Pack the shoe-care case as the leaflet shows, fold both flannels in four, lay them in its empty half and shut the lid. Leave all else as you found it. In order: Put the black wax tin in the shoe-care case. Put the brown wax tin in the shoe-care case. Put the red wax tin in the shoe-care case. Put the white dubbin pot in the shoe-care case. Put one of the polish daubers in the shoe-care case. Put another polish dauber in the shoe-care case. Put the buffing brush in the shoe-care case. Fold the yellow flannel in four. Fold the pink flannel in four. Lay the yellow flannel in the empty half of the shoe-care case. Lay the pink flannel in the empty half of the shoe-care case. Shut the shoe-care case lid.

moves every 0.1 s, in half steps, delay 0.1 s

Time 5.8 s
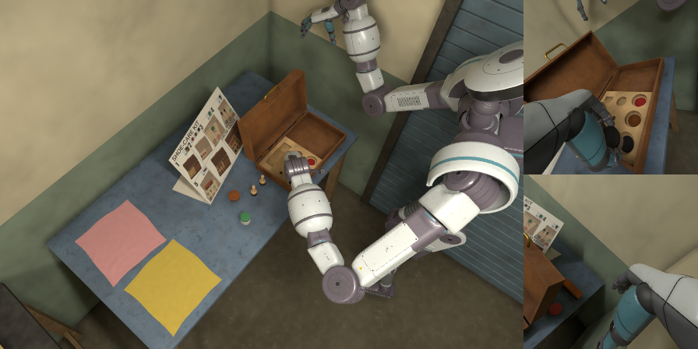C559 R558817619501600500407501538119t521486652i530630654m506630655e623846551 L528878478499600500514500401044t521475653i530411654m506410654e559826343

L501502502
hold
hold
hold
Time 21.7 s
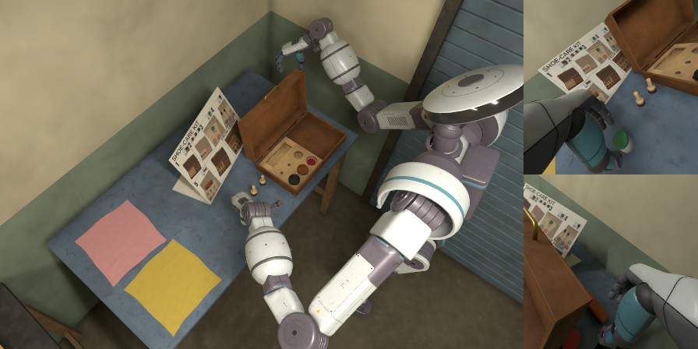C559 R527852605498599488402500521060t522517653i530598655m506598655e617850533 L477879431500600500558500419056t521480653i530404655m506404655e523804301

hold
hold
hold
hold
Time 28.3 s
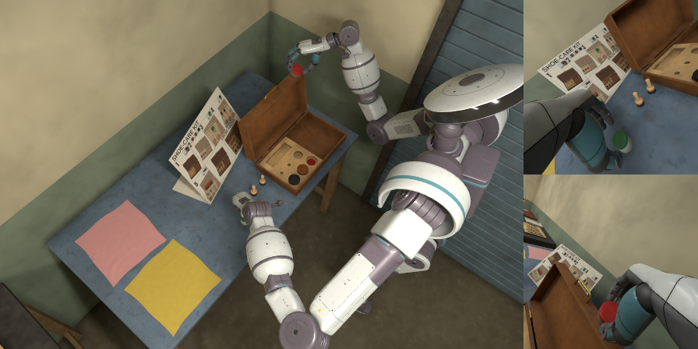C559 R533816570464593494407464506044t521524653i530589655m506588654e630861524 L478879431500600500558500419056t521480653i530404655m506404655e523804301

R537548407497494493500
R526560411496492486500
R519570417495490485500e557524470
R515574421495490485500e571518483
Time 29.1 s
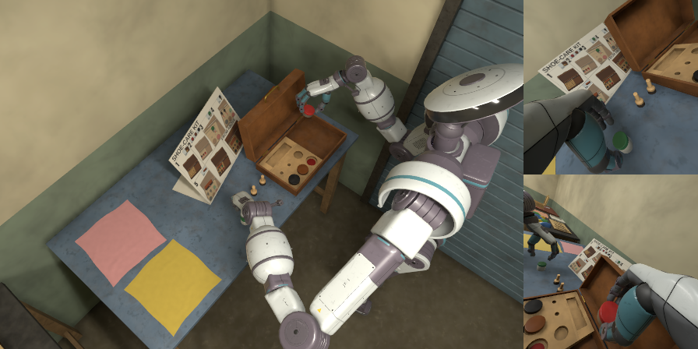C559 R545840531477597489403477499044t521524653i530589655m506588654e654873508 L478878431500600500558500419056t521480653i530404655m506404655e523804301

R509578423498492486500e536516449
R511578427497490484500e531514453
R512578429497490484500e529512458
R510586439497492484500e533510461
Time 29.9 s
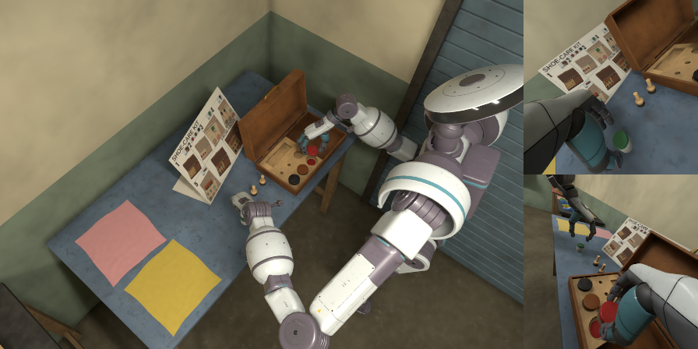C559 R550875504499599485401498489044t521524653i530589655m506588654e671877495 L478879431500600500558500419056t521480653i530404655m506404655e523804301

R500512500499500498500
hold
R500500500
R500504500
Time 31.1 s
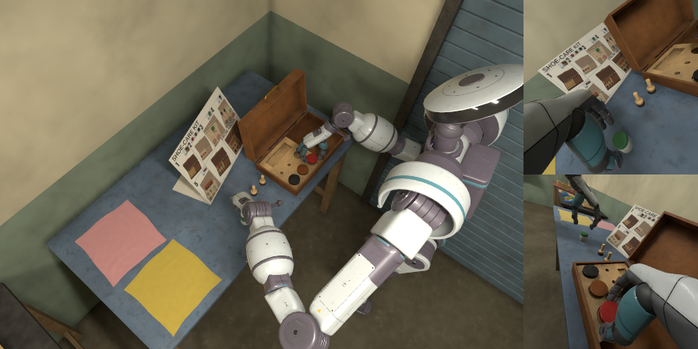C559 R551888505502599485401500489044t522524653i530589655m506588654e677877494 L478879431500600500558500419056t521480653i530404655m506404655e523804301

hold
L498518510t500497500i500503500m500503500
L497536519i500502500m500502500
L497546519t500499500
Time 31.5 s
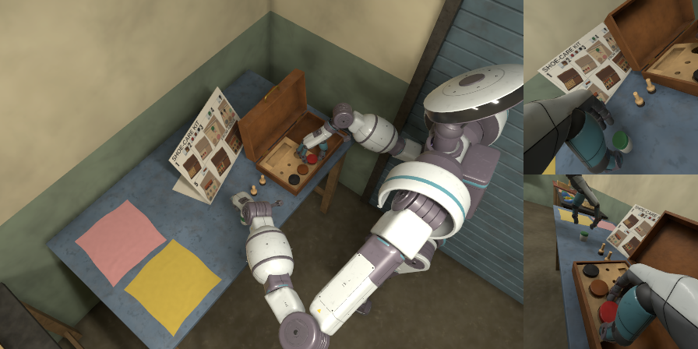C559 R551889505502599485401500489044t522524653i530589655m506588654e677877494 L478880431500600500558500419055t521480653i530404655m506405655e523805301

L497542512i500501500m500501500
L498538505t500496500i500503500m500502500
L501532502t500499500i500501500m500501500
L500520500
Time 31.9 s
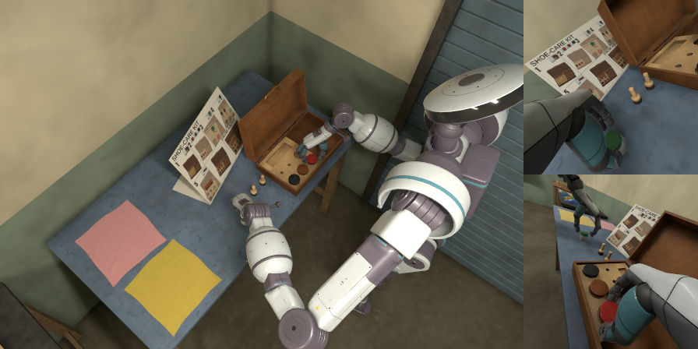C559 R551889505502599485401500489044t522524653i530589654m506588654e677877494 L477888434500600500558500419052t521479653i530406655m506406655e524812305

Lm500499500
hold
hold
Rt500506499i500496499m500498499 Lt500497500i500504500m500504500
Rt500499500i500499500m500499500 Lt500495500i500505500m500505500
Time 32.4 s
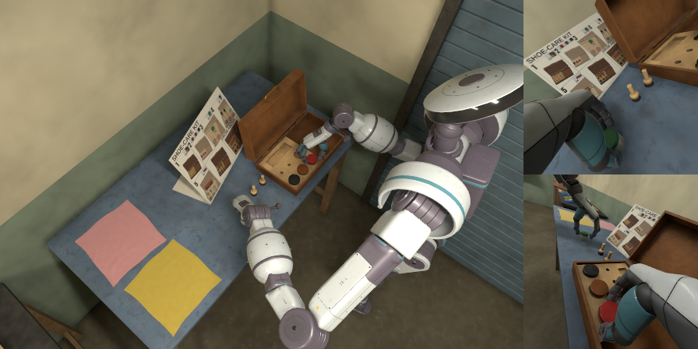C559 R551889505502599485401500489044t522524653i530589654m506588654e677877494 L478891434500600500558500419050t521477653i530407655m506407655e524813305

Ri500501500m500501500 Li500505500m500505500
Lt500496500i500505500m500505500
Rt501500500i500501500m500502500 Lt500496500i500505500m500505500
Rt500499500i500502500m500502500 Lt500496500i500505500m500505500
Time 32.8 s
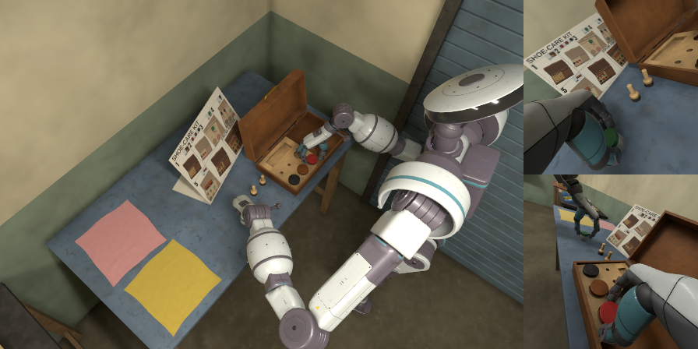C559 R551889505502599485401500489047t522522653i530590655m505588654e677877494 L478891434500600500558500419040t521473653i530413655m506412655e524813305

Rt500496500i500506500m500507500 Lt500496500i500505500m500506500
Rm500508501 Lt500499500i500501500m500501500
Rt499497500m500509501 Lt500496499i500502499m500501499
Ri500501500 Lt500491498i500504498m500502498
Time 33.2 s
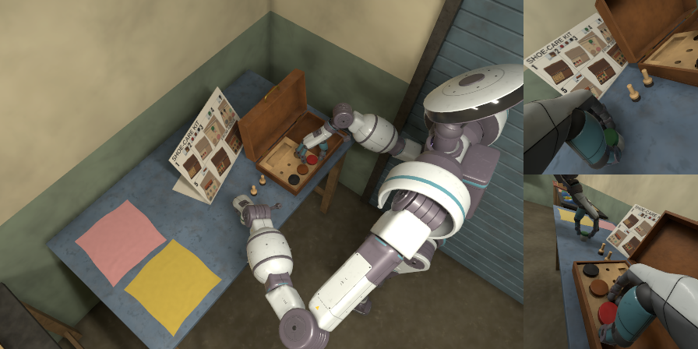C559 R551889505502599485401500489053t522520653i530595655m505594654e677877494 L478891434500600500558500419035t522472654i530417655m506416655e524813305

Rm501505501 Lt501489498i500505499
R500502500 Lt501491498m500504499
R501484502m501502501 L502484505t501491498i499506499
R503454503 L509456511
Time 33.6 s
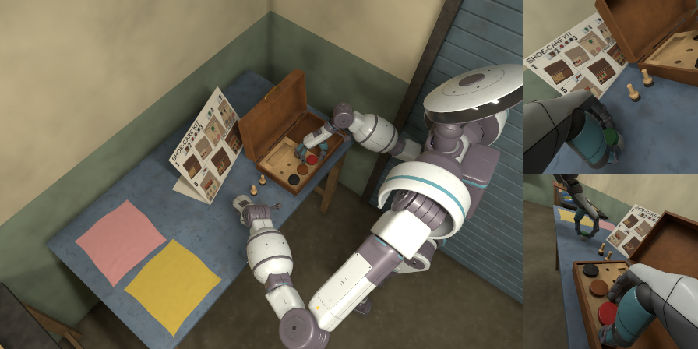C559 R551889505502599485401500489057t521519653i530596655m506598654e677877494 L478891434500600500558500419033t522470653i530417655m506415654e524813305

R508432512500504500500m500498500e480498514 L525440530500502500500t500493499i500505499
R516434526500514500500t500501500m499497499 L545446556500504500500t500494499i500504499m500503499
R526448539500524500500m499497499 L563464577500506500500t500493499
R534462551500532500500 L569476585500508500500t500491499i500505499
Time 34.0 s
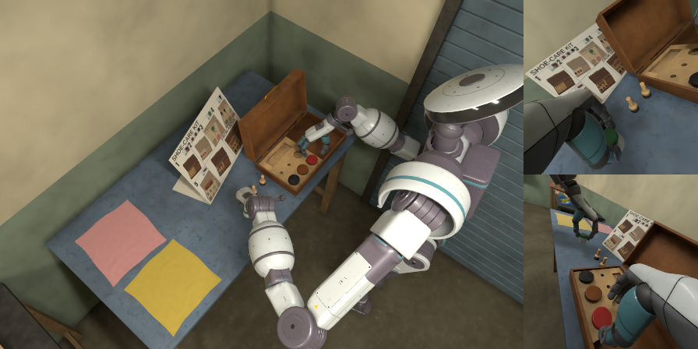C559 R553877507501599485400500493058t521519653i530596655m506598655e674876496 L483882441500600500557500418034t522471653i530417655m506416655e523813308

R540470559499536498500m500499500 L568482588500508500500m500504499e484550567
R541472562499538498500t500501500 L568484588499508498500t500490498
R542472564500540500500e516502482 L566486587
R542472564502540499500e511502482 L565486589500504500500t501491498
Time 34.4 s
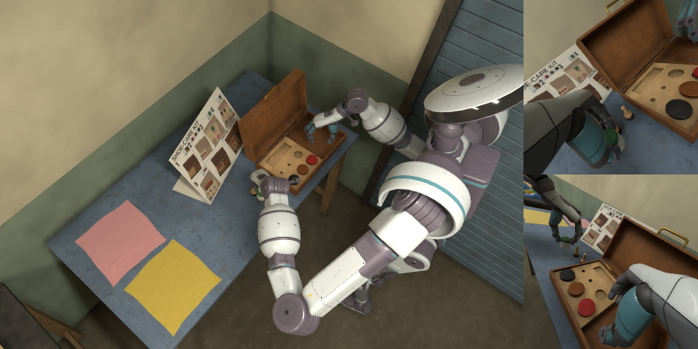C559 R560870519497599485402500518056t521519653i530596655m506596654e678876495 L497877458500600500553500415033t521470653i530417655m506416655e520824321

R542472564502538499500e508502488 L563486590
R541472562502538499500 L562486593
R537480553501532497500 L564490592
R527482540502524499500 L563488590
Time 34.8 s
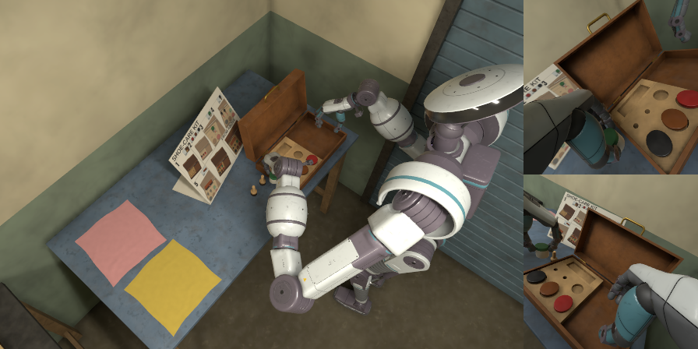C559 R569864532493599486411500545056t521520653i530596655m506596654e680877491 L510875477500600500551500414033t522470653i530417655m506416655e518835341

R515488524500514500500 L566490588
L566490588e508532604
R501500502 L568492588e510528605
R498500501502500499500 L566492587e514526603
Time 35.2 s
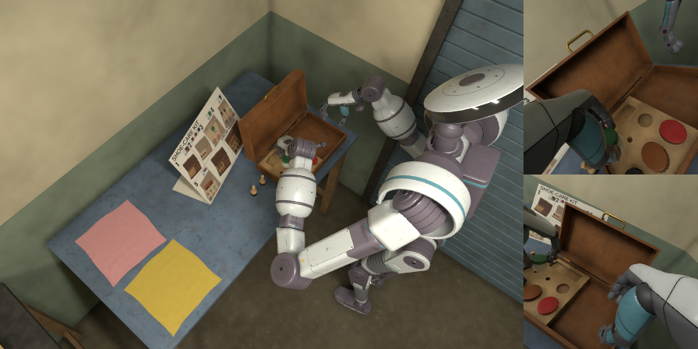C559 R573861538491599487417500555056t521520653i530596655m506596654e680877491 L524873496500600500551500414033t522470653i530417655m506416655e520844363

L561506576e522526587
R500500500 L543520557
L526522532
L511516510
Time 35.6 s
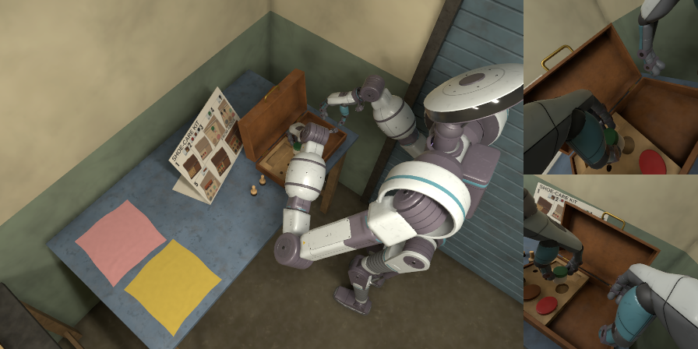C559 R573861538492599488417500555056t521520653i530596655m506596654e680877492 L536874512500600500551500414033t522470653i530417655m506416655e524849381

hold
Lt500494499i499504499m500503499
hold
L500510500
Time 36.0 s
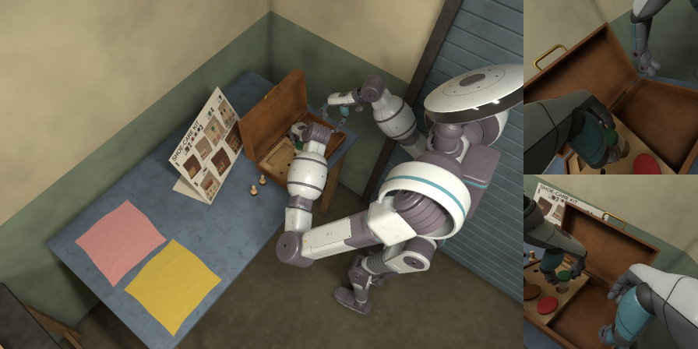C559 R573862538492599488417500555056t521520653i530596655m506596654e680877491 L537876513500600500551500414033t522470653i530417655m506416655e525850382

L499528498
L500538496
L498534496
L500526500
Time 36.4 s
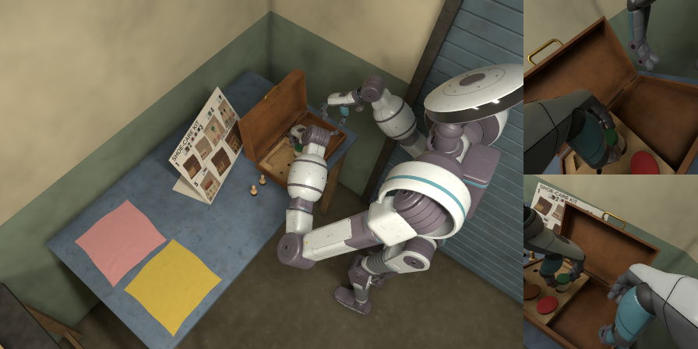C559 R573862538492599488417500555056t521520653i530596655m506596654e680877491 L537881513500600500551500414034t521470653i529417655m505416655e527852381

L500524500
L503518501
L500508500
L500502500
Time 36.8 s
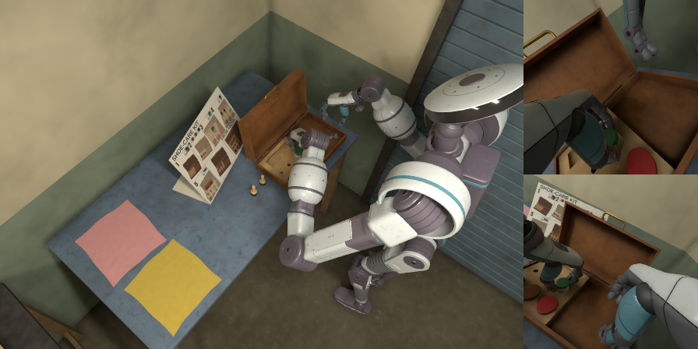C559 R573862538492599488417500555056t521520653i530596655m506596654e680877491 L537885513500600500551500414034t521470653i529417655m505416655e528853379

hold
hold
Lt500497499i500502499m500502499
Lt500499500i500501500m500501500
Lt500501500i500499500m500499500
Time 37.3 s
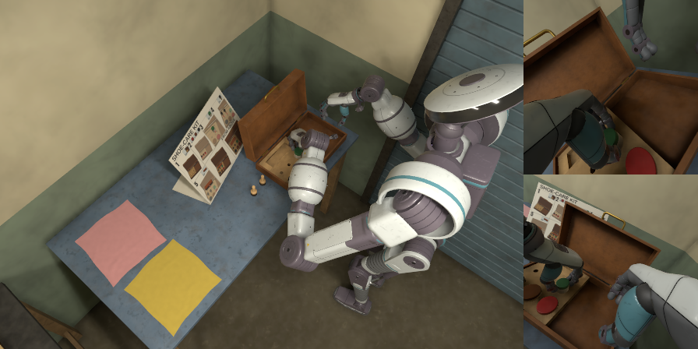C559 R573862538492599488417500555056t521520653i530596655m506596654e680877491 L537886513500600500551500414034t521471653i530417655m505416655e528853379

hold
Lt500501500i500498500m500498500
Lt500501500m500498500
Lt500505500i500495500m500495500
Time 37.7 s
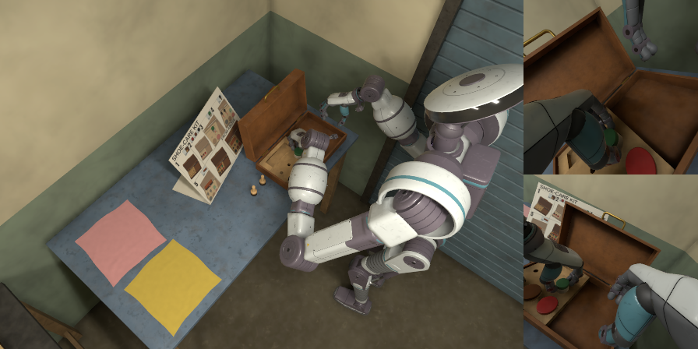C559 R573862538492599488417500555056t521520653i530596655m506596654e680877491 L537886513500600500551500414037t521472653i530416655m505415655e528853379

Lt500506500i500492500m500493500
Lt500504500
Lt500501500
hold
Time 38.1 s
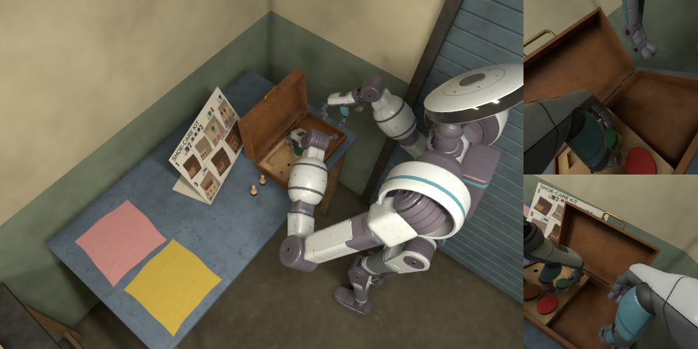C559 R573862538492599488417500555056t521520653i530596655m506596654e680877491 L537886513500600500551500414049t521477653i530408655m505408655e528853379

hold
L498482501
L496452500e481484511
L483438497500492500500e477480513
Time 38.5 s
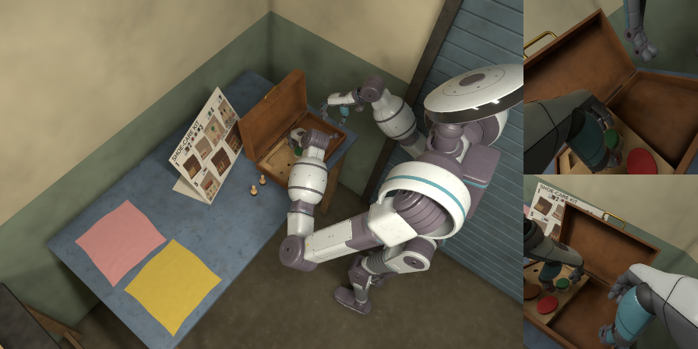C559 R573862538492599488417500555056t521520653i530596655m506596654e680877491 L537883513500600500551500414050t521477653i530407655m505407655e528853379

L464450492500480500500
R500500500 L442472489499472498500
L428492487499466498500
L418504484500462500500
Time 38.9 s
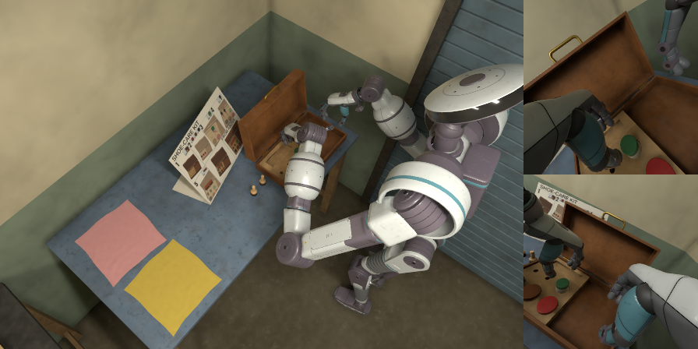C559 R573862538492599488417500555056t521520653i530596655m506596654e680877491 L528874511501600500563500423050t521477653i530407655m505407655e525850381

L418510484498462501500
L426508487499466503500
L443506491499474503500
L465504492499484503500e496496502
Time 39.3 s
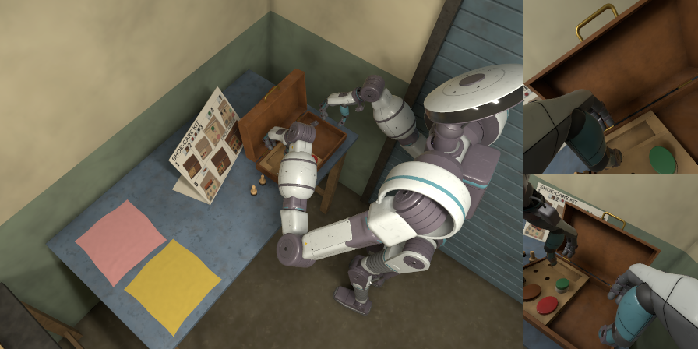C559 R573861538492599488417500555056t521520653i530596655m506596654e680877492 L512876508501600500581500441050t521477653i530407655m505407655e526851381

L483502497501492502500e494496501
hold
hold
hold
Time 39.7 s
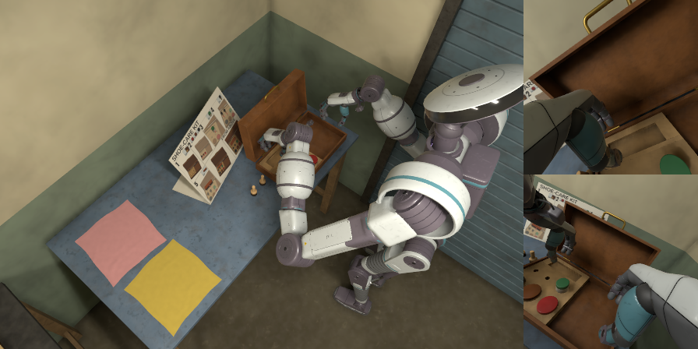C559 R573862538492599488417500555056t521520653i530596655m506596654e680877492 L509876508500600500584500446050t521477653i530407655m505407655e525851381

hold
hold
B499503500
B498509499
B497517498
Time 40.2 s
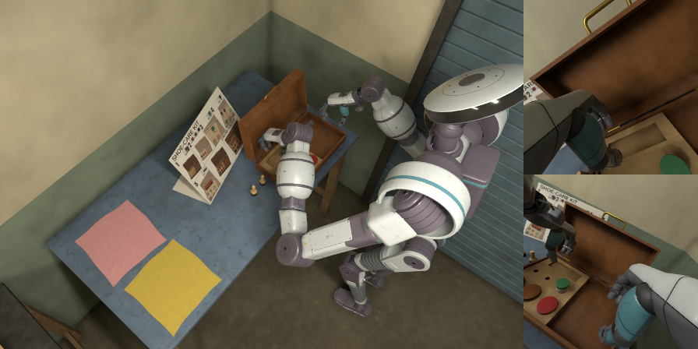C559 R573862538492599488417500555056t521520653i530596655m506596654e680877491 L509876507500600500584500446050t521477653i530407655m505407655e525851381

B496523497
B495529497
B494532496
B494535496
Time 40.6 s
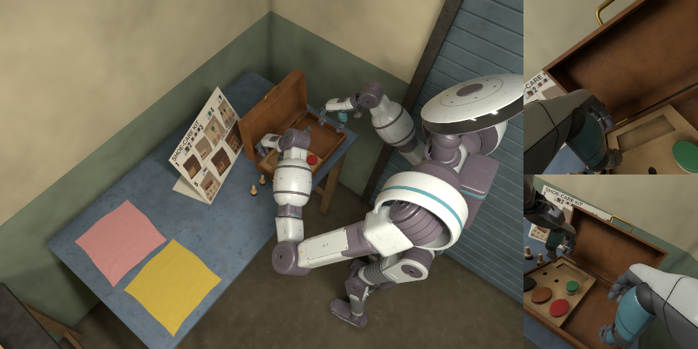C559 R570862528492599488417500556056t521520653i530596655m506596654e677877483 L505876499500600500583500445050t521477653i530407655m505407655e521851374

B493535496
B493535496
B494533496
B495529496
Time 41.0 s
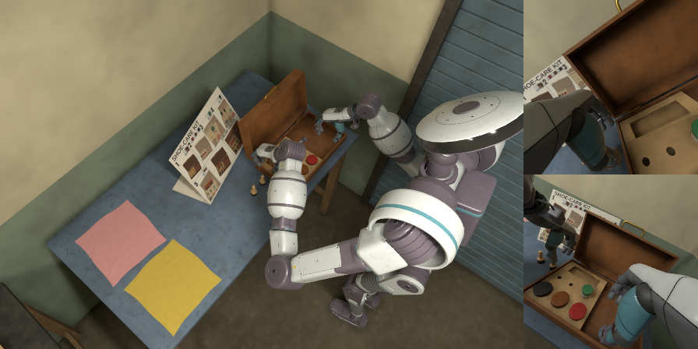C559 R565861515492599488418500557056t521520653i530596655m506596654e672877468 L501876486500600500583500444050t521477653i530407655m505407655e515851361

B496524497
B497519498
B498512499
B499505499
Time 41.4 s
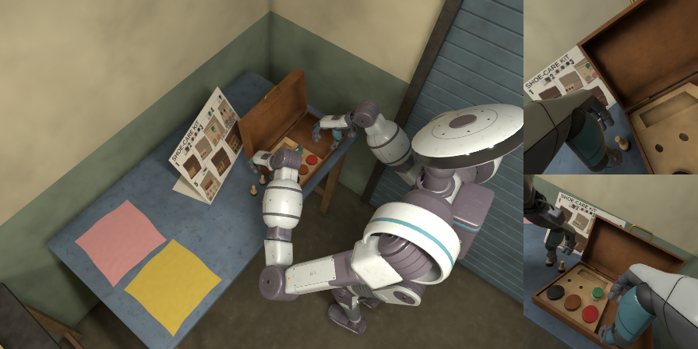C559 R562861507492599488418500558056t521520653i530596655m506596654e668877458 L497876479500600500582500443050t521477653i530407655m505407655e510851352

hold
hold
L501500502
hold
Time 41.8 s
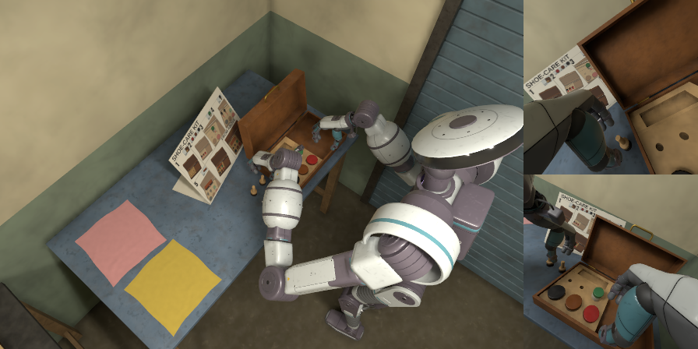C559 R562862507491599488418500558056t521520653i530596655m506596654e668877457 L497876478500600500582500443050t521477653i530407655m505407655e510851351

hold
L493516508t500495500i500504500m501504500
L488534517t500492500i500507500m501508500
L490544516t500489500i500510500m500511500
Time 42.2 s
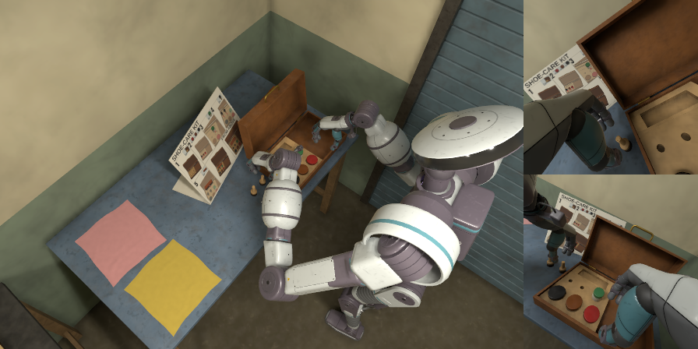C559 R562861506491599488418500558056t521520653i530596655m506596654e668877457 L496878479500600500582500443046t521475653i530409655m506409655e510851351

L492540510t500495500i500506500m500506500
L495538504t500496500i500506500m500506500
L498534501t500500499i500501500m500502500
L502520499t500496499i500504499m500503499
